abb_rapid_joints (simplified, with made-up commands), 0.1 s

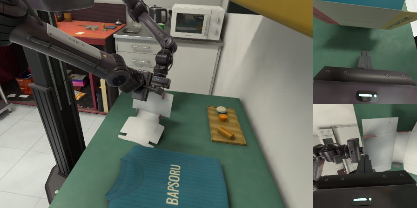R joints 59 33 -106 87 -13 17 135, 417 61 179, -2 84 -54, 1 -54 -84, 0. L joints 19 41 -48 80 -56 -12 7, 397 140 71, 1 -50 -86, -100 -2 0, 0. Torso joints 946. Base. Camera 724 -603 568, -33 78 -53, 91 41 4
T_ROB_R: MoveAbsJ [58.8,33.5,-106.5,87.0,-12.8,17.0,135.4], v10, fine, tool0;
T_ROB_R: g_MoveTo 0.0;
T_ROB_L: MoveAbsJ [18.7,40.6,-48.4,80.5,-55.8,-12.2,7.2], v10, fine, tool0;
T_ROB_L: g_MoveTo 0.0;
Set_torso [946.4];
Set_base [0.0,0.0,0.0];

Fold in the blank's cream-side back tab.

T_ROB_R: MoveAbsJ [59.9,34.1,-106.8,88.4,-12.8,16.6,136.2], v60, fine, tool0;
T_ROB_L: MoveAbsJ [18.7,41.3,-48.1,82.0,-56.4,-12.3,8.3], v60, fine, tool0;
Set_torso [938.5];
Set_base [-0.1,0.1,0.0];
